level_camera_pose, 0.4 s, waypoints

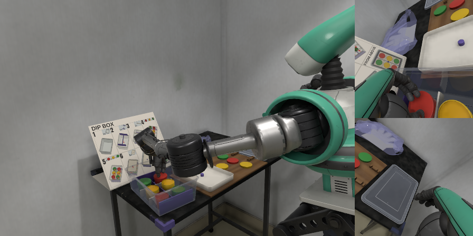R 563 342 1236, -1 100 1, -66 -1 75, 96, tips 15 -12 123, 21 106 124, 4 106 125, -13 107 122, -28 104 102. L -101 487 994, -1 100 0, -25 -1 -97, 22, tips 15 -27 124, 23 -64 125, 6 -65 125, -10 -40 66, -22 -39 60. Base. Camera 1341, -1 24 97, 100 5 0
R641585559499600501434499575096t500500500i500500500m500500500r500500500l500500500 L475622499499600500475499403022t500500500i500500500m500500500r500500500l500500500 B500500500

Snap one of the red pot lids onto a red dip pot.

R640586559500600501434499575096 L474621498500600498474498403025i501496501m501498501r500501499 B500499500
